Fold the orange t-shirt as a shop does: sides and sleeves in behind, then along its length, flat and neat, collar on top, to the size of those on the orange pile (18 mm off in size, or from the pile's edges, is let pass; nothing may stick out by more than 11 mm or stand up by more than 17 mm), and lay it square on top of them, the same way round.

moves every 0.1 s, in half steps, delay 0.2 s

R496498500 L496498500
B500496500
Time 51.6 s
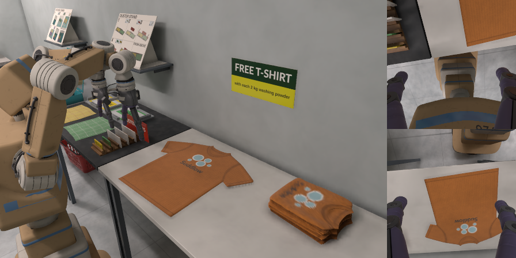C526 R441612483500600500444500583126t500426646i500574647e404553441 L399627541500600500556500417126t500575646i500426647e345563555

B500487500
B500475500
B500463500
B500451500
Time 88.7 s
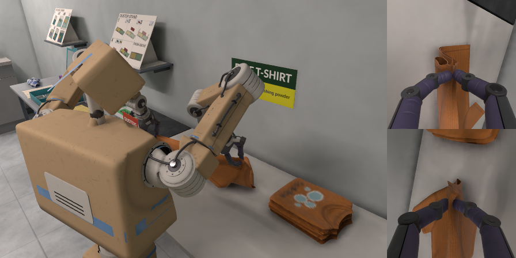C526 R536655492547586522451546426000t500491645i500508646e530564444 L447655551518589542549454574000t500510644i500494643e391566536

R475532461493502504500 L473532462493500504500
R475532461493502504500 L475534461494500506500
R476532463493500504500 L476532463494500506500
R477530465493500504500e496514514 L477530465493500504500
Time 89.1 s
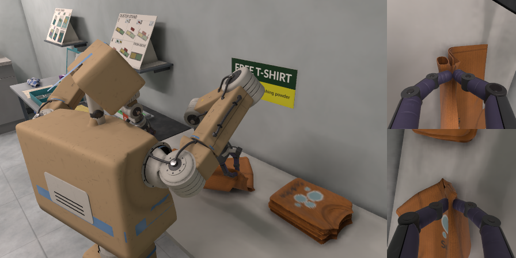C526 R531663485545588517449541424000t500491645i500508646e530567446 L442663544516591538550459576000t500510644i500494643e392569537

R478528466493500504500e496516514 L478528466493500504500
R478524471495500503500e498516513 L480526470495500503500
R483522475496500505500e498512508 L483522475495500503500
R490512483e500508504 L491510484
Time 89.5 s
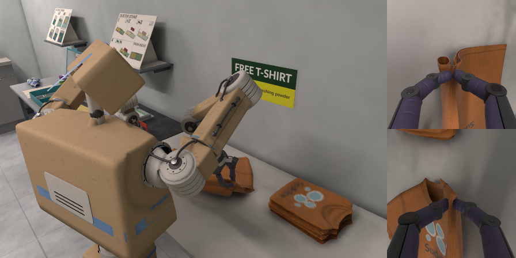C526 R526669478542590513448536422000t500491645i500508646e530570449 L437670537513593534551464578000t500510644i500494643e395572538

L496502493
hold
hold
hold
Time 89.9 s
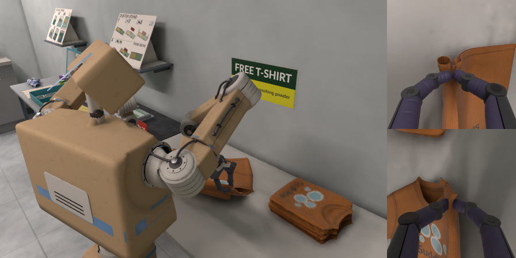C526 R525672475541590512448534422000t500491645i500508646e529571451 L436672535512594533552466578000t500510644i500494643e396574539

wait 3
R498506497 L497506495
R494514494 L496514493
R493520492 L495520491
R494520490 L494520490
R492520486 L492520486
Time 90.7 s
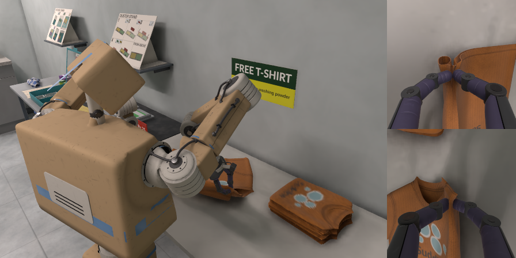C526 R524674475541590512448534422000t500491645i500508646e529573451 L436674534512594533552466578000t500510644i500494643e397575539

R491518484 L489518485
R489520481 L487518482
R486518480 L486518480
R484518477498500501500 L486518476
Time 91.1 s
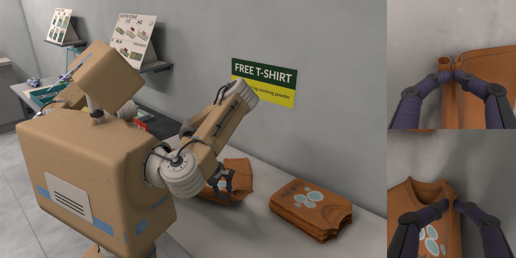C526 R523678473541590512448534422000t500491645i500508646e528577454 L434678532512594533552466578000t500510644i500494643e400579539

R482516473 L484516472498500501500
R482514473498500501500 L482514473
R482512473498500501500e480504514 L482514473497502502500e513508495
R483512475498500501500e476498514 L483512475e515508494
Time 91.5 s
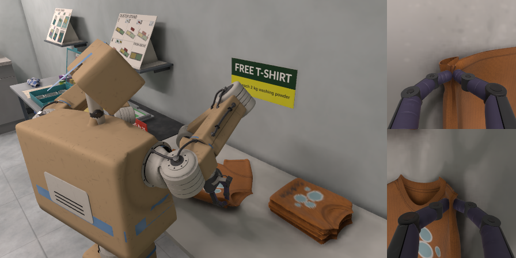C526 R520683468541591512448533422000t500491645i500508646e526580457 L431683528512594532552466579000t500510644i500494643e403582539

R484510477497500502500e478500510 L484510477497500502500
R485510479e484506509 L485510479
R487508478497500502500 L485508479
R488506479 L488506479499500503500
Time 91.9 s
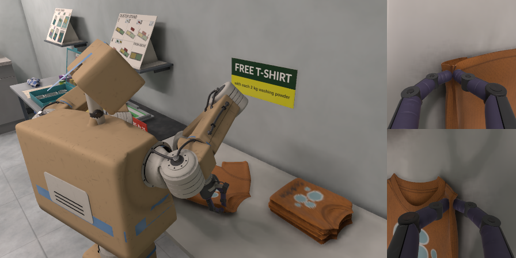C526 R517686463540591510448532421000t500491645i500508646e521581460 L428686523511595531553468579000t500510644i500494643e407584537

R488504484498500501500 L489504481498500504500
R493502488498500501500 L493502488
R496500493
Li500531479
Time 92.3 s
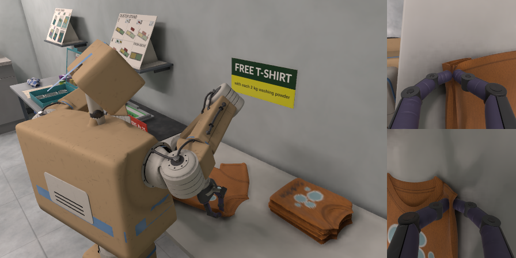C526 R514687460539592509447530420000t500491645i500508646e519583462 L425688519509595529553470579000t500510644i500494643e410586536

hold
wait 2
R497498495498500501500 L497498495498500501500i500531480
R494498494497500502500t500505497i500490495 L496498493497500502500t500484491i500522487
R494496494497500502500t500490500i500507499 L495496491497500502500t500503499i500499499
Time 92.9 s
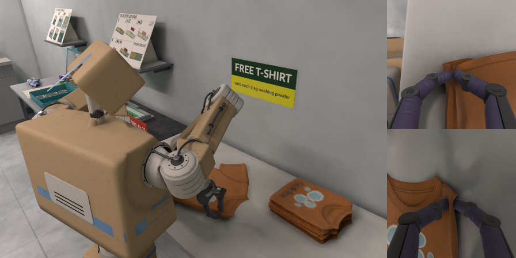C526 R514688459539592508447529420000t500491645i500508646e519583462 L425688518509595529553471580000t500510644i500494643e410586536

R496496493495500503500t500480501i500521501 L496496493495500503500t500519502i500479503
R496496493495500503500t500478501i500524501 L496496493495500503500t500522502i500475503
R497496495496500505500 L496496493495500503500t500520502i500475503
R497494495494500506500t500494500i500509500 L496494493495500503500t500508500i500488501
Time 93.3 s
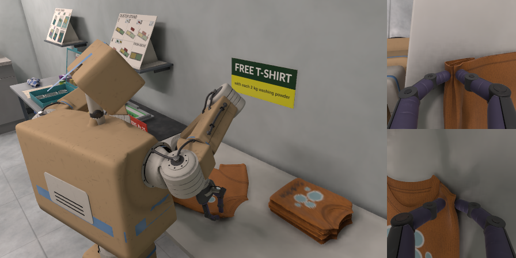C526 R513688458537593505447525419022t500479646i500517646e520583461 L424688517507596526554475580017t500519645i500486645e409586537

R496494493493500504500 L497494495493500504500t500501500i500496501
R497492495493500504500 L497492495493500504500
R495488496493500504500 L497488495493500504500i500501500
R497480495493502504500 L497480495491500505500
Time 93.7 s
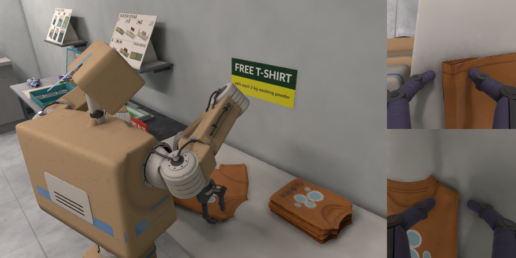C526 R513687457534594501446520418046t500468646i500531646e523582460 L424687516505598521554480581047t500532646i500468647e406585538

R497474495493500504500 L497474495492500507500
R498468497494500506500 L498468497494500506500
R499466498494500506500 L499466498495500503500
R505460504497500506500 L505460504494500501500
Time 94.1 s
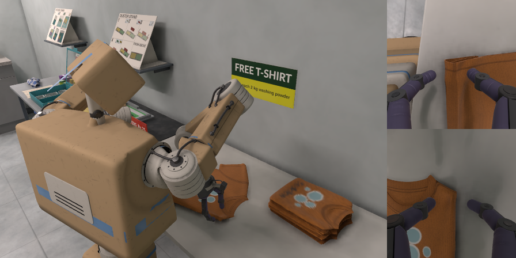C526 R512683456531595497445515417046t500468646i500531646e525578457 L423683516501599516555486582045t500531646i500469647e402582539

R510454513500500507500 L509454511494500501500
R514450520501500509500 L514450520496500500500
R520448526504498511500 L518448527496500500500
R523452531504498511500 L521450532496500498500
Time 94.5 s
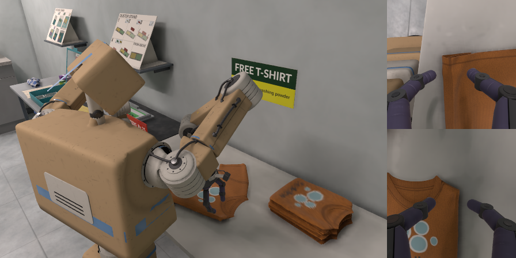C526 R513675458526596495445510417046t500468646i500531646e530571450 L424675517500599512555490583045t500531646i500469647e396576540

R524456533504500511500e525478451 L523456535496500498500
R525462534503500510500 L524464537e479480496
R525472534504498507500 L523472535497500499500
R527476538504500507500 L525476539497500499500
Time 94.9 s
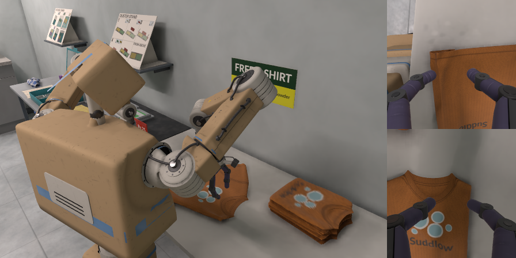C526 R518665465518598498444508417046t500468646i500531646e537565438 L429665524501600509555492583045t500531646i500469647e387570540

R529478541502500508500 L526478540497500499500
R530482543501500506500 L527482542497500499500
R531484545503500505500 L529482546
R531486545503500505500 L530486547499500498500
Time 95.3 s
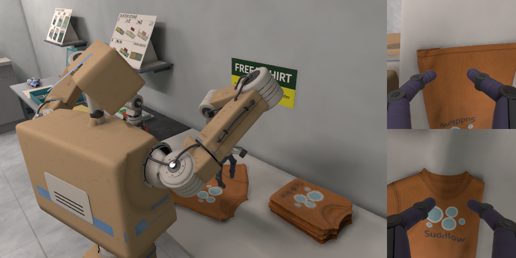C526 R524661473512599499445506417046t500468646i500531646e540564433 L435661533501600507555494583045t500531646i500469647e386568539

R532488546 L532488546
R534490550504500502500 L533492548499500498500
R532492546504500502500 L530492547
R519496528 L520494530499500498500
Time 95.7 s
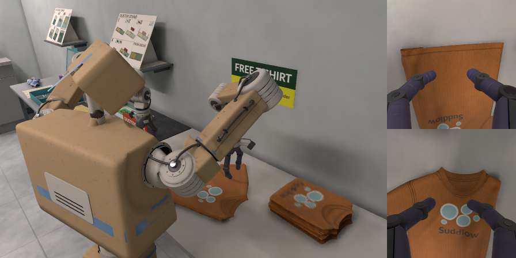C526 R531658483508600500444505417046t500468646i500531646e540565435 L442659543502600505555495583045t500531646i500469647e389569539

hold
R499496498 L499498498
hold
R500500500 L499500498
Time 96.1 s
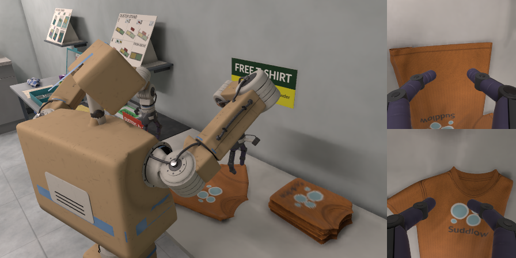C526 R534658489507600501444505417046t500468646i500531646e539567438 L445658548502600504555496583045t500531646i500469647e392570538

R503510505499498503500 L502508503
R506518510500498504500e506526515 L505518509
R510524513499498505500e508534518 L507524512498500501500
R511528515499498505500e503532521 L507528512
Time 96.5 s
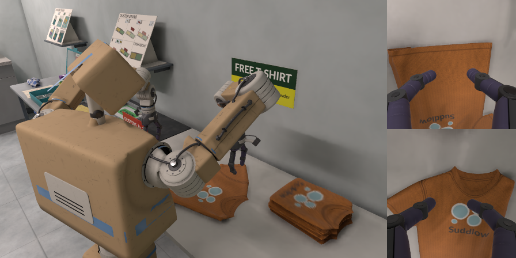C526 R535659490506600501445504417046t500468646i500531646e539568438 L446660549502600504555496583045t500531646i500469647e392571538

R512532516500498504500 L507532512498500501500
R509532516500500504500 L507532512498500501500
R510534513 L506534510498498501500
R508534509501500502500e504540519 L503534510498498501500
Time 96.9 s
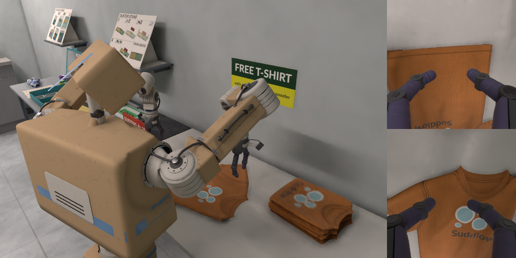C526 R537666493502600500446501416046t500468646i500531646e540574441 L447666552501600502555498583045t500531646i500469647e396575539

R504534507501498502500e506542515 L504534507
R502536503e500534516 L502534503
R501538502 L500538500500500500500
R501536502 L498538501
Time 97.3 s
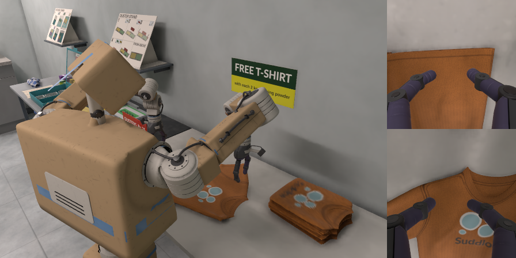C526 R539674496500600500446500416046t500468646i500531646e541581445 L449674554500600501554499584045t500531646i500469647e400580540

R500536500 L500538500
R499534498 L500534500
R499530498 L500530500
R499524498 L497524499
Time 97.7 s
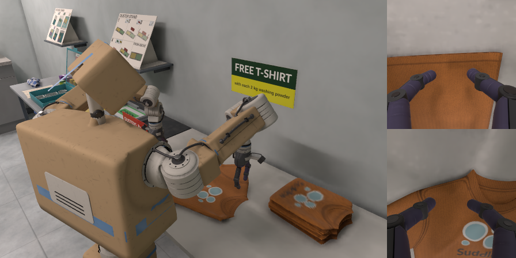C526 R540682496500600500446500416046t500468646i500531646e541586447 L449683555500600500555500584045t500531646i500469647e401586541

R497518499 L496518498
R496516498 L498516497
R498512497e499522505 L499512498
R499510498e502524503 L499510498
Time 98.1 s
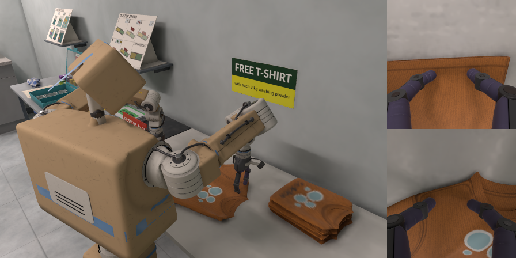C526 R539688496500600500446500416046t500468646i500531646e541590448 L449688555500600501554500584045t500531646i500469647e402590541

R499506498 L499506498
R499504498 L498504497
Ri500499500
L499502498
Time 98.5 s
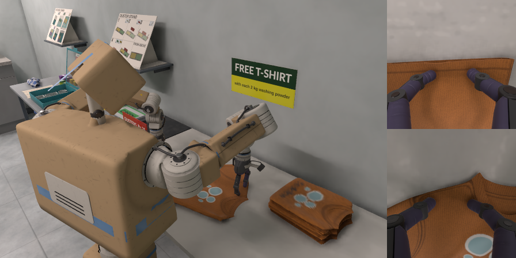C526 R539690496500600500446500416046t500469646i500531646e542593448 L449690555500600501554499584045t500531646i500469646e403592541

hold
Ri500499501
Rt500505500i500495500 Lt500495500i500504501
hold
Lt500495500
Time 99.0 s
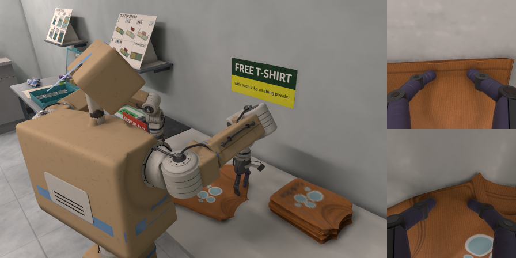C526 R539690497500600500446500416046t500469646i500531646e542594448 L449690555500600501554499584045t500531646i500469646e403592541

Rt500505500i500496500 Lt500495500i500505500
Ri500496500 Lt500495500i500505500
R498502497t500505500 Lt500495500i500505500
Rt500504500i500496500 Lt500495500i500505500
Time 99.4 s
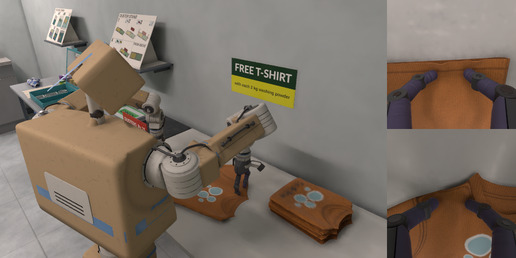C526 R540690497500600500446500416036t500474646i500527646e542594448 L449690555500600500554500584036t500525646i500472647e403592541

Rt500504500 Lt500495500i500505500
Rt500504500i500496500 Lt500495500
Rt500504500i500501500 L496502498t500495500i500499500
Rt500504501i500502501 Lt500495500
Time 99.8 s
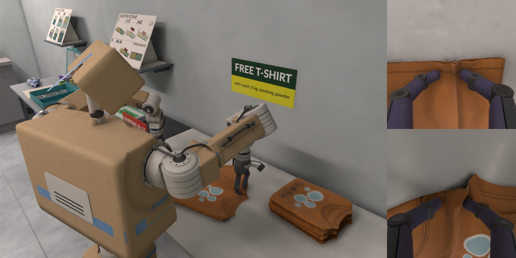C526 R540690497500600500446500416029t500478646i500524646e542594448 L449690555500600501554499584026t500519646i500476646e403592541

Rt500504501 Lt500495500
Rt500504500 Lt500495500
Rt500506500 Lt500495500
Rt500506500 Lt500495500
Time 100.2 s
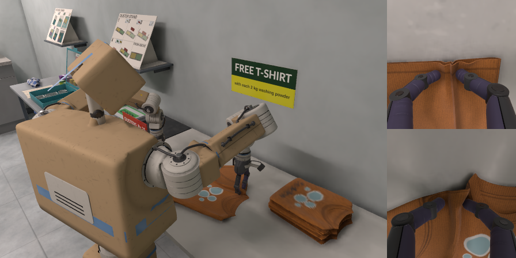C526 R540690497500600501446501416025t500483646i500524646e542593448 L449690555501600501554499584021t500514646i500476646e403592541

Lt500496500
Rt500505500 Lt500496500
Rt500505500 Lt500496500
Rt500505500 Lt500496501
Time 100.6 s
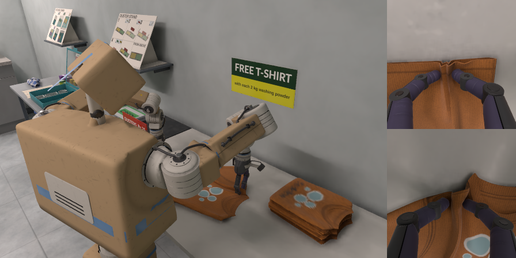C526 R540690497500600501446501416019t500489646i500524646e542593448 L449690555501600501554499584015t500508646i500476646e403592541

Rt500505500 Lt500496501
Rt500505500 Lt500496500
Rt500505500 Lt500491495i500514496
Rt500504498i500493498 Lt500482488i500530488
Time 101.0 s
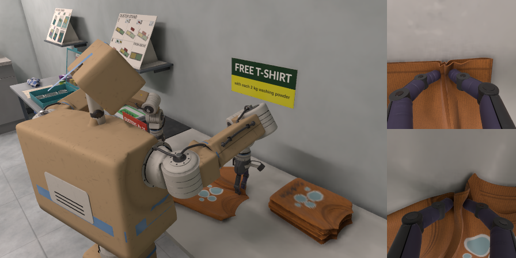C526 R540690497500600500446500416012t500495646i500524646e542593448 L449690555501600501554499584011t500503646i500476646e403592541

Rt500513492i500476491 Lt500476483i500540479
Rt500521485i500463482
Rt500522484i500463480 Li500536481
Rt500522485i500465481
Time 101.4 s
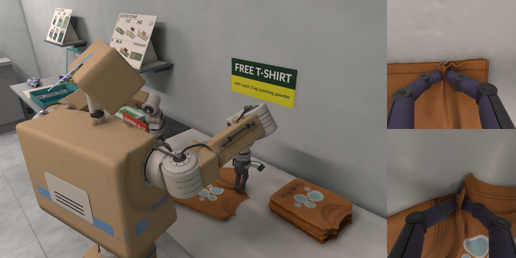C526 R539690496500600500446500416001t500501644i500518644e542594448 L449691555500600501554499584001t500499644i500482644e403592541

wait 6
L497500499
hold
hold
R499500498
hold
hold
hold
L498502497
hold
hold
R498498497 L497498499
R498496497 L496494498
R498490497 L496490498
R497486495 L497486495
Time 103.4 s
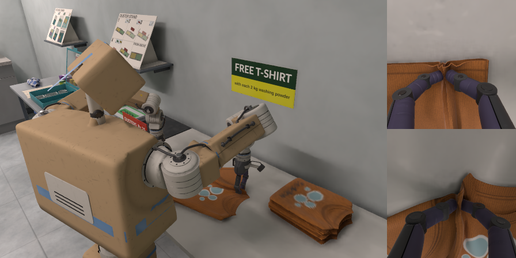C526 R539690496500600500446500416000t500501643i500518644e542594448 L449691555500600501554499584001t500499644i500482644e403592541

R494482494 L496482493
R494480494 L494480494
R495478491498502501500 L493478492498500501500
R492474486 L491476489
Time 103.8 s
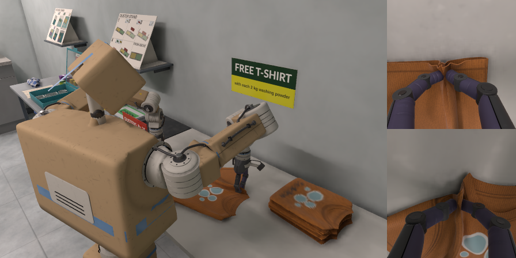C526 R539688496500600500446500416000t500501643i500518644e542592447 L449688554500600501554499584001t500499644i500482644e402591542

R487470482497500502500 L488472484497502502500
R485468479495500503500 L487470482495502503500
R484468477493502504500 L486470480495502503500
R484466477493502504500 L486472480493500504500
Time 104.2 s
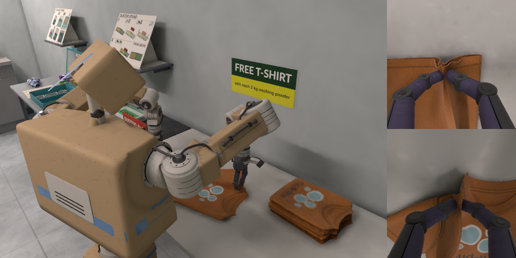C526 R538684494499600499446499416000t500501643i500518644e543589445 L447684552500600499555501584001t500499644i500482644e400587542

R484466477 L486470480493500504500
R486468476495500503500 L487472482495500503500
R490480483 L492482486
hold
